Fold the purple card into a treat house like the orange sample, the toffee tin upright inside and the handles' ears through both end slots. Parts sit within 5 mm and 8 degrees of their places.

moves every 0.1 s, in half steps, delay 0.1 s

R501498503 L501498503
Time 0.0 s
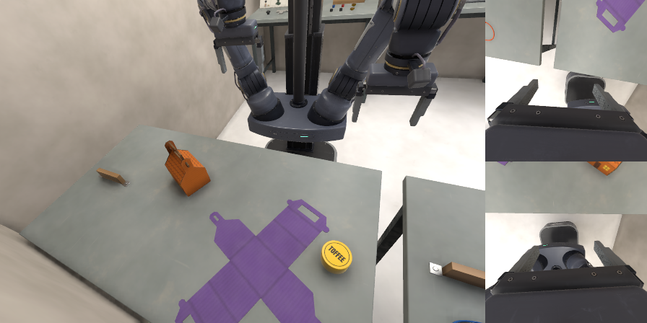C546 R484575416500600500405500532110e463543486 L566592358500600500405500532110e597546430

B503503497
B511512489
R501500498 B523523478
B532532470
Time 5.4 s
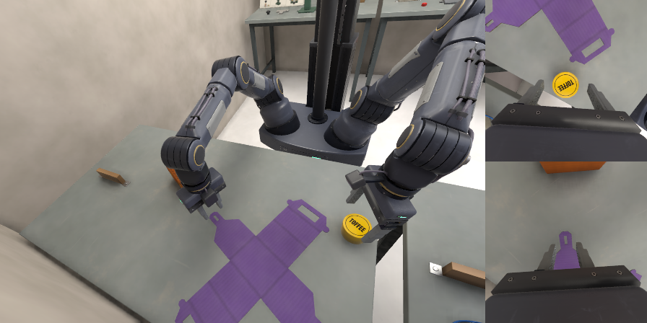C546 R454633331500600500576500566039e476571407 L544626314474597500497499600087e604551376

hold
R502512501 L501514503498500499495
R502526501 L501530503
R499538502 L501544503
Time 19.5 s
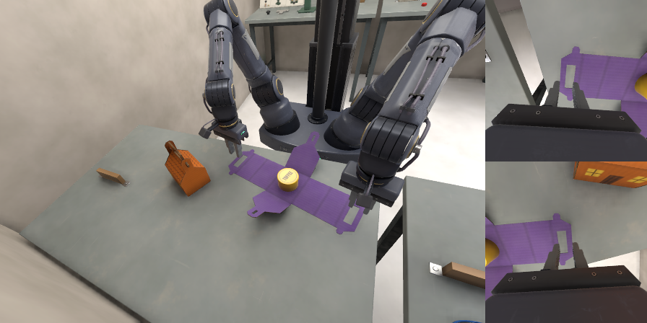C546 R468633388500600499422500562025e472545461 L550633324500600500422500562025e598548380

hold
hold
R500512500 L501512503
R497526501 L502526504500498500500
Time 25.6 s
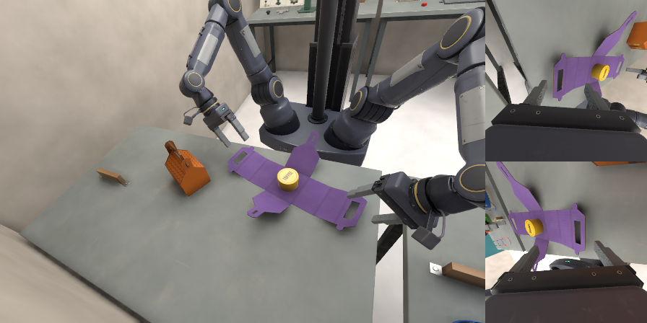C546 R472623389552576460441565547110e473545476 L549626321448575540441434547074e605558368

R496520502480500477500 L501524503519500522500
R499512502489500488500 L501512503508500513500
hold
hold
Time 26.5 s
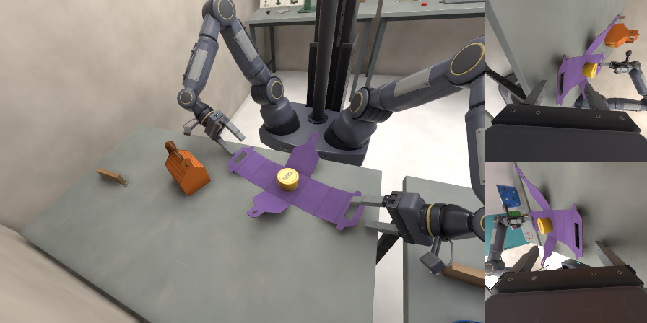C546 R472628389564557449455582536110e468546471 L549631321435557550455418536074e607565360

R548496468 L453496538
R548490465 L453490538
R544476467 L457476536
R542462470502500501500 L460462534
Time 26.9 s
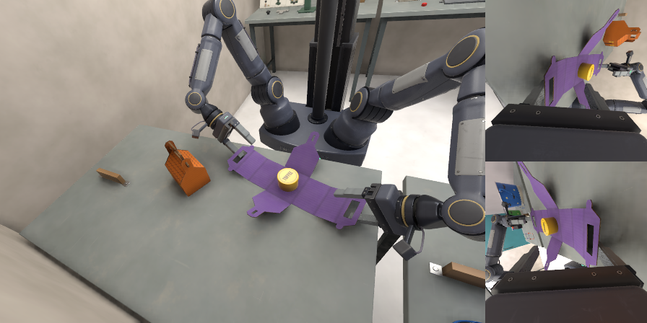C546 R481627383564557449455582536110e469546470 L540631328436557551455418536074e605562362

R538454472502500504500 L465454530
R533456476506500506500 L472452524
R530456477506500509500 L474452524
R532454478506500509500 L473450525
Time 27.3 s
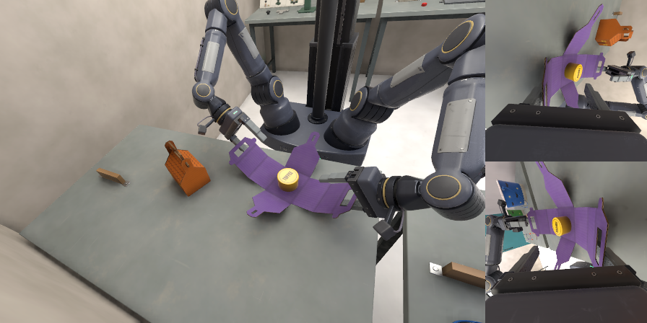C546 R489618376563561451453579538110e471545471 L532622334436558551455418536075e604558368

R536458476506500509500 L470454526
R538462472506500506500 L468460526
R540468469506500506500 L463464530
R541474468506500509500 L459468535500500500500
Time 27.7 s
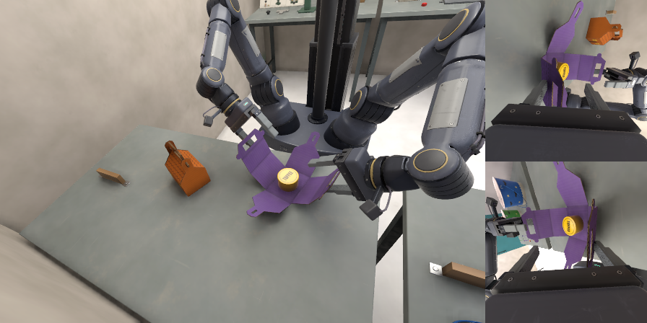C546 R497609371558567454447574542110e473544471 L526612339436558551455418536075e603554372

R545480465506500509500 L458476534
R548484465504500508500 L457482536
R546490468504500505500 L459490535
R541496472502500501487 L463494533
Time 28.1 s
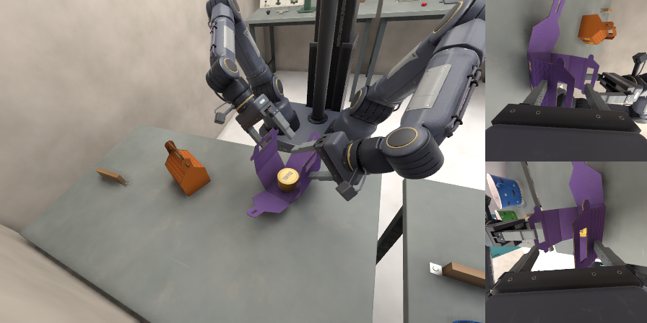C546 R506605363554573458443568545110e473544464 L516607346436558551455418536074e602552375

R530502477502500504500 L472496524
R516506487504500508478 L483500515
R509510497510500514500 L492500509
R504512501515500520470
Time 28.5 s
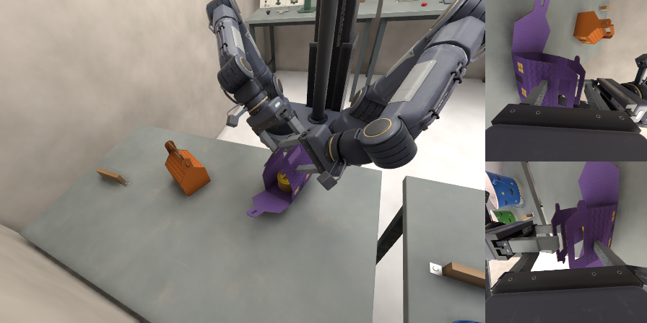C546 R513606358550577461439563548108e475544456 L510607352436558551455418536074e600551376

R501516503520500523500
R498516503521500526487 L506498499
R498516503520500528500 L523490484
R498516503521500529492 L543478469
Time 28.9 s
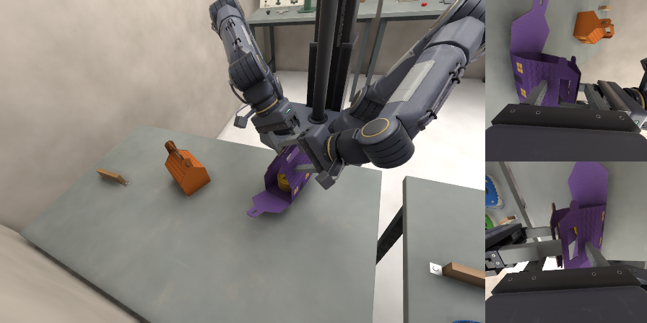C546 R513609358537589471431546555073e478545451 L510606352436558551455418536074e600551376

R498514503523500530500 L559472455
R497512505523500530490 L569470452500500500476
R497508505521500526500 L579482476
R496502507520500523500 L584500508500500500460
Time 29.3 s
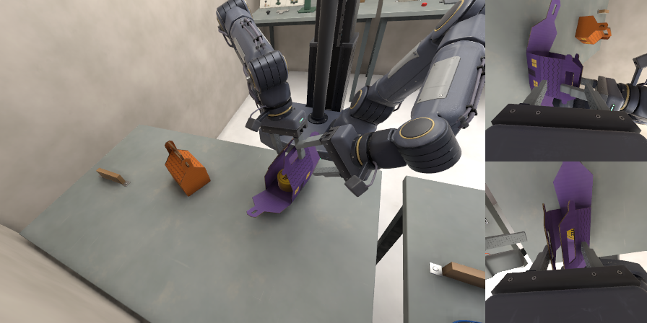C546 R512612358515598488423520561056e484545441 L522601342436558551455418536074e603552376

R497492505515500520500 L574518533500500500460
R501486503512500515500 L555532544500500500466
L528524533
R499496502 L508506513
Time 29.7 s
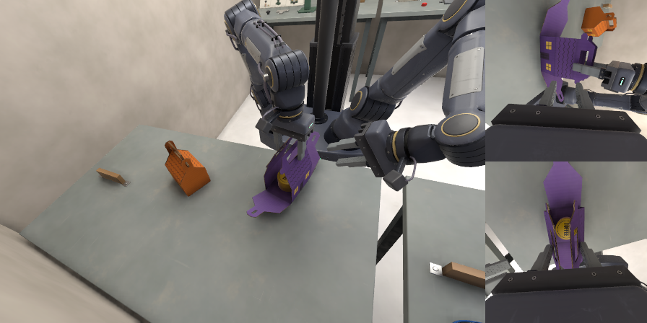C546 R512611359500600500422500562056e490547434 L538605347436557551455418535030e610549384

hold
hold
R499500502500500500490 L507524522501502498489
R497500501500500500490 L516552544500502500483
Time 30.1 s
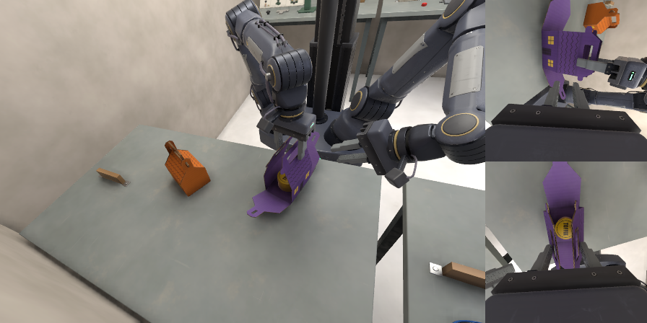C546 R512610359500600500422500562056e490547434 L539605349436557551455418535025e611548385

R497502501500500500490 L524568557
R499504502 L526572561498500499494
R501506503500500500490 L526576566
R501504503500500500490 L526578566
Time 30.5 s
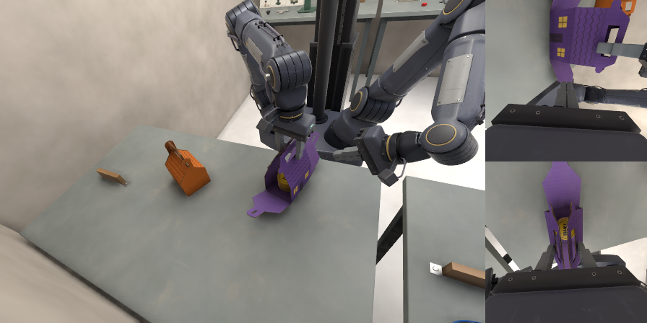C546 R512611358500600501422499562046e490547433 L543619359436557551455418536000e613547390

R501502503500500500490 L523570559
R499502502500500500490 L521558551
R499502502500500500490 L511532529
L503508509
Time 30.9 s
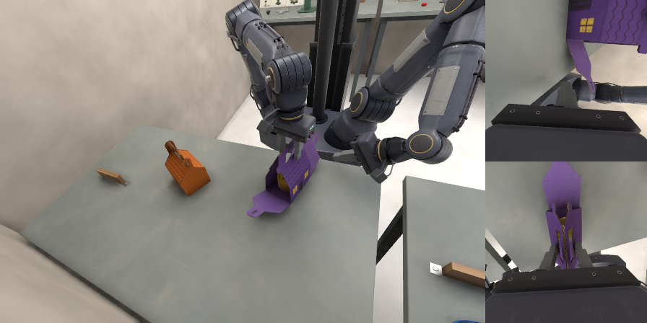C546 R512612358500600501422499562036e490547433 L548635372436557551455418536000e614547391

hold
R499500502500500500490
R499500502500500500490
R499500502498500499491
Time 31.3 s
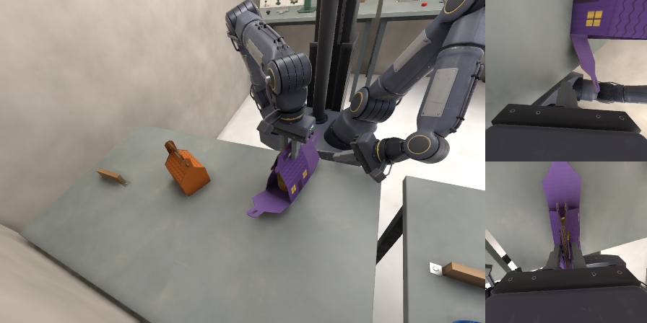C546 R512612358500600501422499562018e490547433 L549636373436558551455418536000e614547391

R499500502498500499491
R499498504500500500495
R501498503500500500495
hold
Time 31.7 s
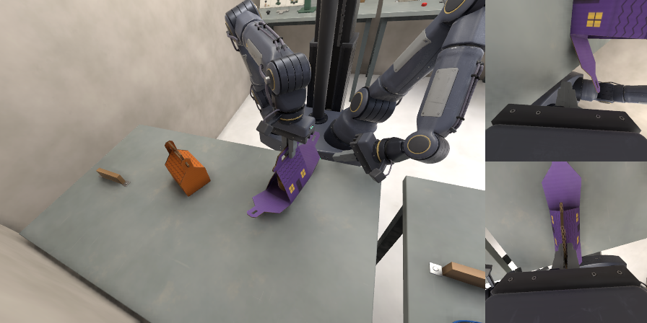C546 R512612358500600501422500562004e490547433 L549636373437558551455418536000e614547391

L498500503
R499500502 L485500514
R499506502499500502490 L470500526
R499510504 L464498531
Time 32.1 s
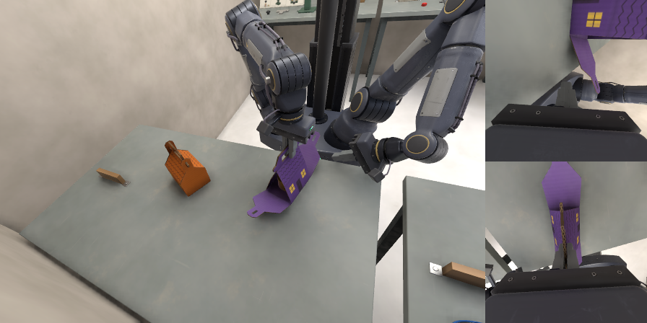C546 R512612358500600500422500562004e490547433 L548636374437558551455418536000e614547392

R498514503 L462498532
R498520503 L460500534
R499522502 L463500530
R499520502 L469498525
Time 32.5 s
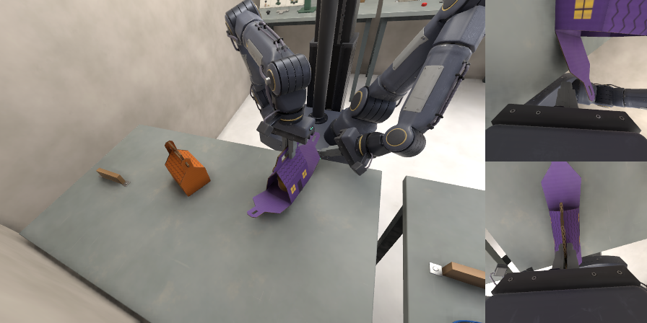C546 R512613358500600500422500562003e490547433 L539636381437558551455419536000e613546392

R499516502 L475498522
R498514503 L485498514
hold
hold
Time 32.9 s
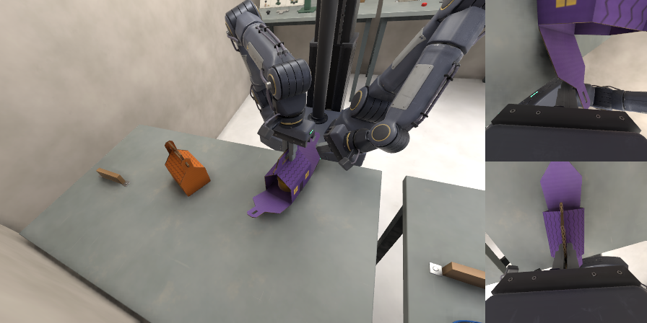C546 R512615358500600500422500562003e490548433 L534636385437558551455418536000e612546392

R501506503500500500500 L502498501
L500496500
L498486496
L494474491
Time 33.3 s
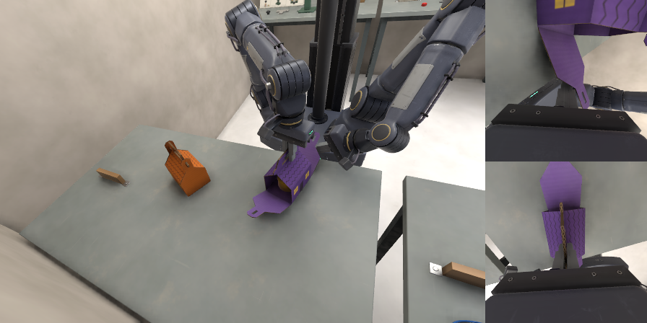C546 R512615358500600500422500562003e490548433 L534636385437558551455418536000e612546392

L488464485
L482458480
L478458475
L474462470
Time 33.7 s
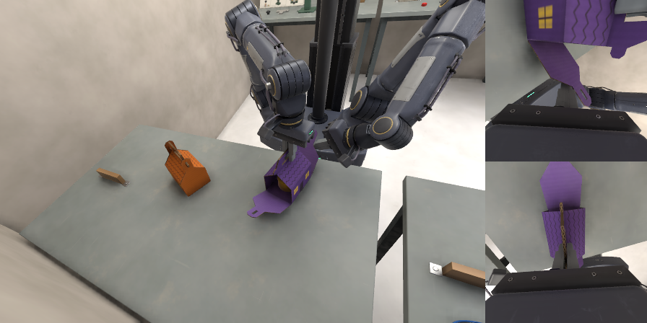C546 R512615358500600500422500562003e490548433 L531628381437558551455419536000e613546394

L472468469
L472474467
L474480468
L476486474
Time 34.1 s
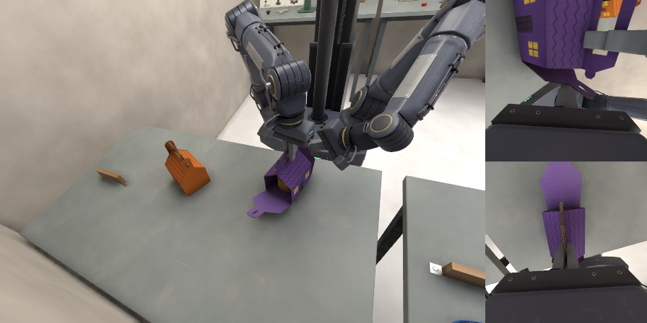C546 R512615358500600500422500562003e490548433 L525621373437558551455419536000e611546390

L482490480
L487496487
L491498492
L493498496
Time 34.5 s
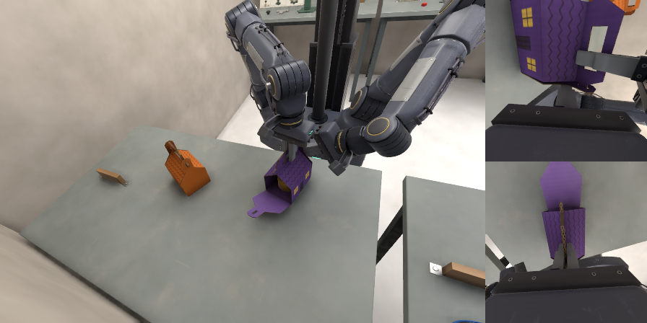C546 R512615358500600500422500562003e490547433 L522620369437558551455418536000e608547386

L497498498
L498498499
L498498499500500500500
hold
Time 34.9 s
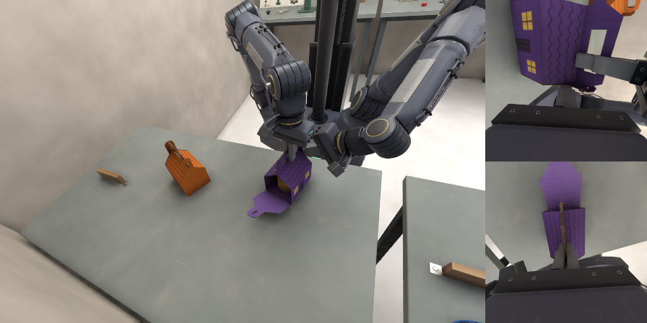C546 R512615358500600500422500562003e490548433 L521620368437558552455418536000e608548385

L501498498
L520498492
L542498480
L560502468
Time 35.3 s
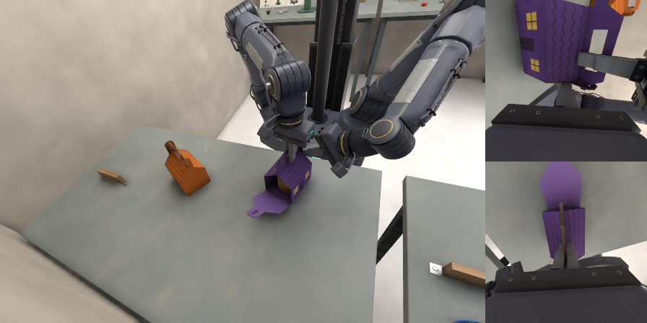C546 R512615358500600500422500562003e490548433 L524620367437558552455418536000e608548385

L562506458
L523512441
L477520427
L448526419
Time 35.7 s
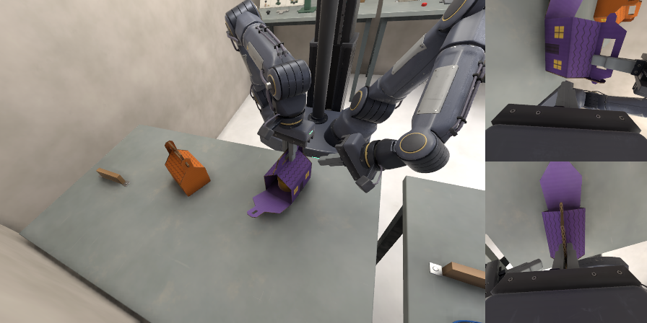C546 R512615358500600500422500562003e490547433 L532622355437558552455418536000e610549383

L439526418
L436526416
L436526416
L433528421
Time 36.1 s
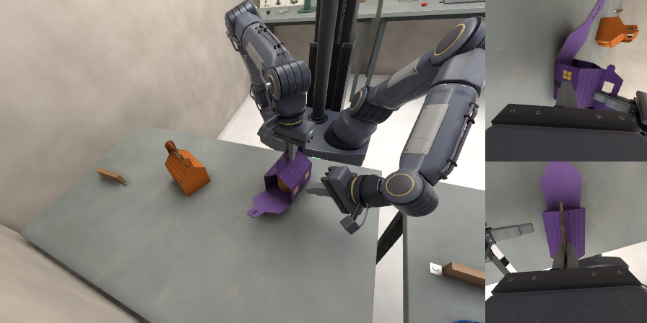C546 R512615358500600500422500562003e490547433 L518628334437558552455418536000e597562361

L425528425
L419526438
L412524455
L417516487
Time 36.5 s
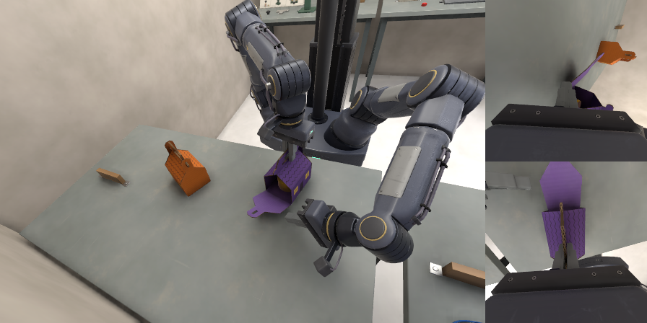C546 R512615358500600500422500562003e490547433 L503634321437558552455418536000e586573351

L425508515
L444492532
L461480539
L488464535
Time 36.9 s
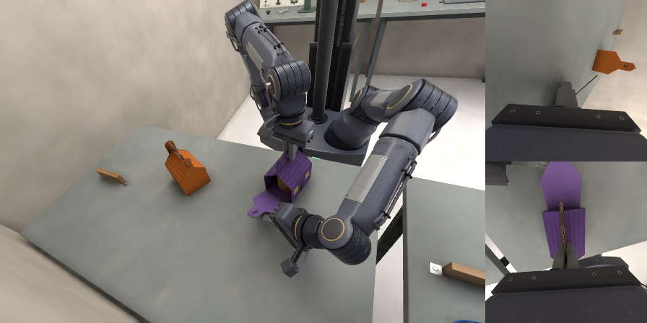C546 R512615358500600500422500562003e490547433 L489635324437558552455418536000e576578349

L510456531
L524452533
L527458535
L530464537
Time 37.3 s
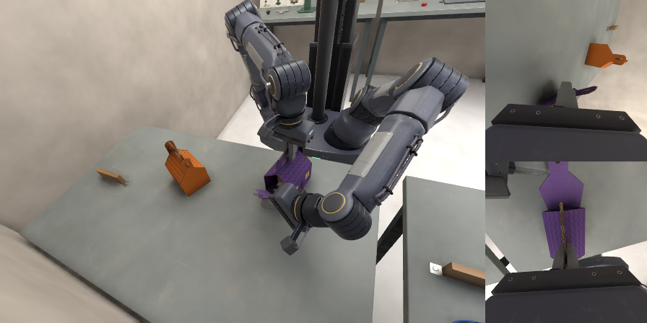C546 R512615358500600500422500562003e490547433 L492625332437558551455418536000e581568356

L531470540
L527480535
L519488525
L515492520
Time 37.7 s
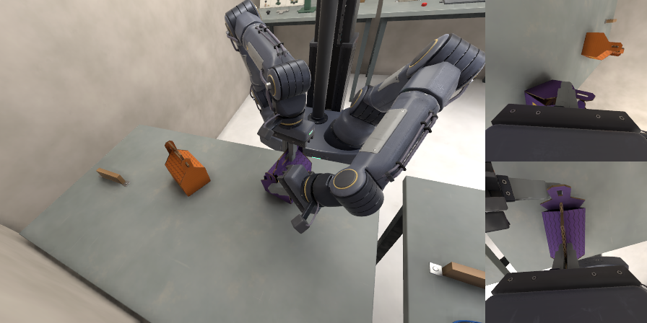C546 R512615358500600500422500562003e490547433 L497621339437558551455418536000e587562360

L512494518
L510496514
L506496509
hold
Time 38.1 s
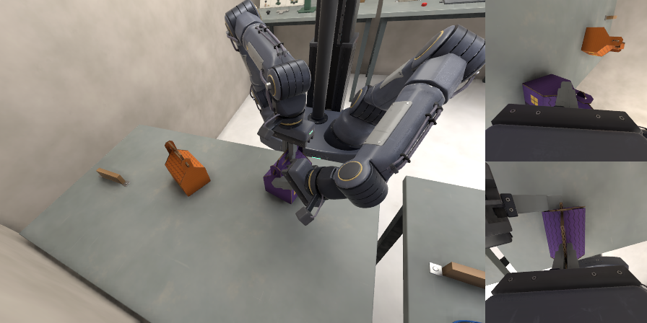C546 R512615358500600500422500562003e490547433 L499620342437558551455418536000e590560363

hold
hold
R499502502 L498500496
R499500502500500500519 L496500488
L495498489
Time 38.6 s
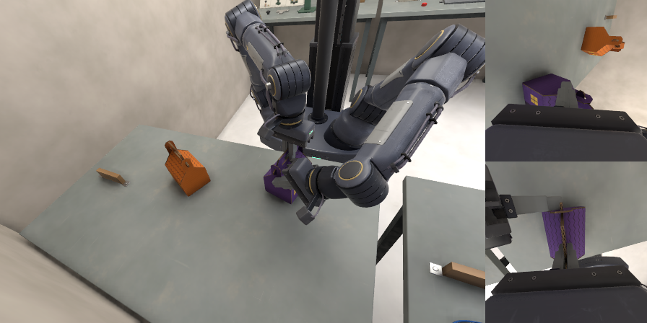C546 R512615358500600500422500562003e490547433 L499620341437558552455418536000e590560363

hold
R501500503
R501496503500500500508 L503498499
R501480503 L511486491
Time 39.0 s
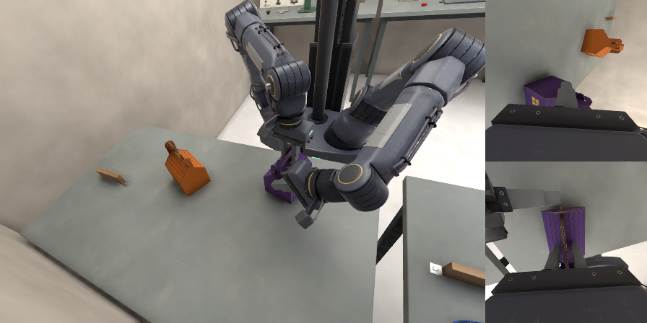C546 R511616358500600500422500562029e490547433 L499620340437558552455418536000e589561362

R501458503 L523470477
R501434503 L540450459
R502416501 L554434445
R502412501 L561428438
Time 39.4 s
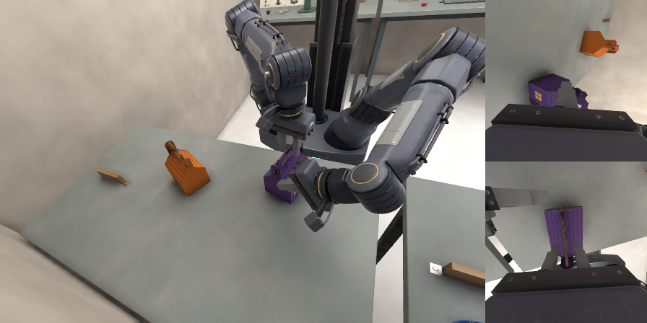C546 R511607358500600500422500562031e490547434 L504614334437558552455418536000e591561362

R501424503 L558432440
R499444502 L546446454
R499468502 L529464471
R501486503 L513482487
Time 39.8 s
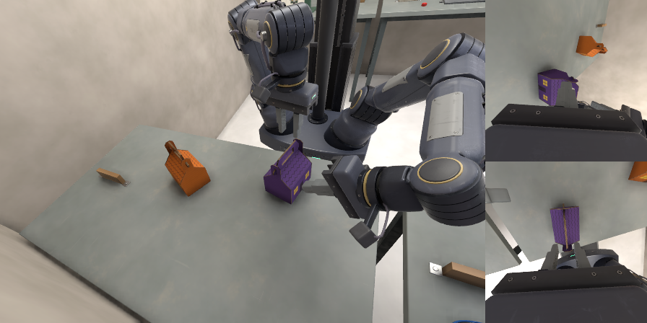C546 R512591358500600500422500562031e492547433 L516600321437558551455418536000e592563360

hold
hold
R498500503
L499498502
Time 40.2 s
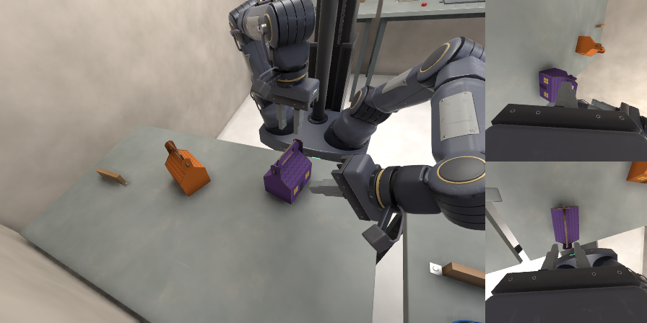C546 R512589358500600500422500562031e493547432 L518597319437558552455418536000e592564359

hold
hold
R499500502
hold
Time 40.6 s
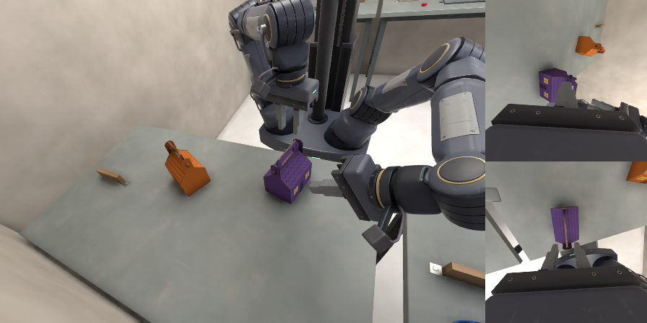C546 R512589358500600500422500562031e492547433 L518597319437558552455418536000e592564359

hold
hold
hold
hold
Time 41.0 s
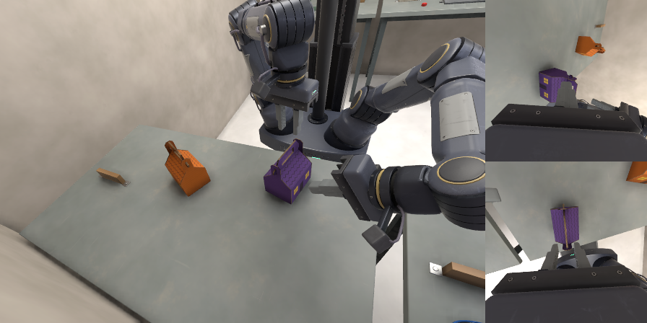C546 R512590358500600500422500562031e492547432 L518597319437558552455418536000e592564359

done
